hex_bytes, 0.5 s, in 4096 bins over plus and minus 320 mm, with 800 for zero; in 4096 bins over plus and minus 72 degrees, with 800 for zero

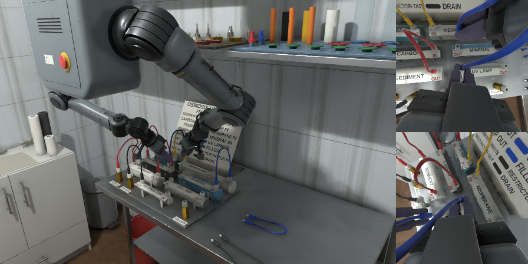R -76 592 1308, -37 75 55, 83 0 55, 12. L -151 587 1243, 48 82 32, 55 0 -83, 12. Base. Camera 1615, -1 35 94, 100 3 0

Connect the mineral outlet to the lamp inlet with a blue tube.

70D7FD911800800800FFF72A7FF92C800800800FEC800800800
